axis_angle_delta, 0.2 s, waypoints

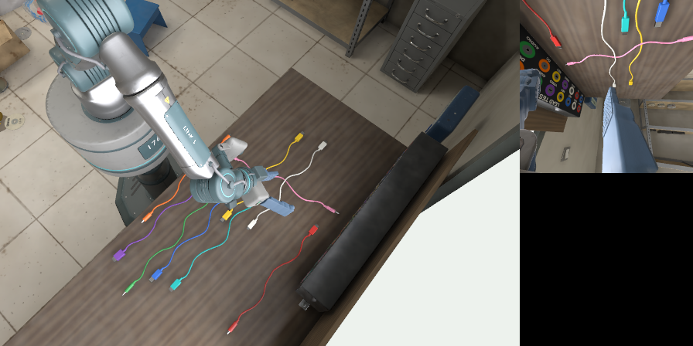R 588 13 178, 28 60 -75, -85 52 10, 90. Base. Camera 726 -319 1067, -18 34 -92, 87 50 1

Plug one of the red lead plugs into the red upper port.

position: 2.4 -0.5 -1.5; rotation: 0.90 -0.43 0.04 4.5; gripper: 5.0
base: 0.0 0.0 0.0
